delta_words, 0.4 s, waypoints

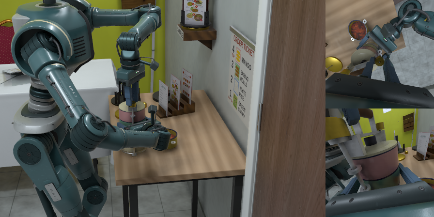R -115 704 1459, -50 11 86, 87 0 50, 95. L -109 590 1402, 1 100 0, -48 1 -88, 31. Base. Camera 812, 0 41 91, 100 1 0

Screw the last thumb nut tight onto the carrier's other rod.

R right 0 tipaway 0 close 5 L right 0 ccw 53 B500500500
